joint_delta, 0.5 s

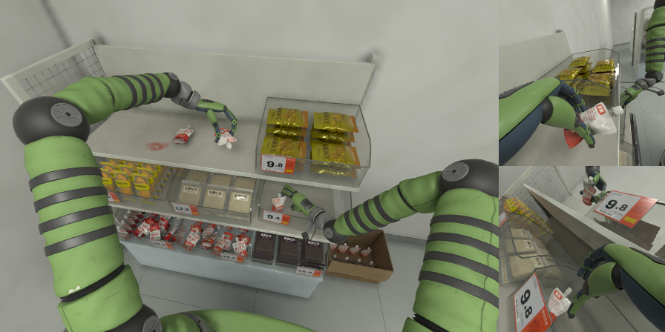R joints 13 57 10 123 -39 -59 -35, 628 -50 870, 57 32 -76, 49 61 62, 58, tips 15 4 146, 23 78 144, 6 77 144. L joints 22 36 22 76 19 60 -68, 689 230 1135, -15 -31 -94, -55 82 -18, 42, tips 15 -10 147, 23 -67 144, 6 -67 144. Torso joints 532. Camera 54 15 1647, 69 13 -71, 18 -98 0

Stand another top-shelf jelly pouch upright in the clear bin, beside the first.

R506413538580354508564499t500500500i500500500m500500500 L534434489570602423634485t500496501i499503500m500502499
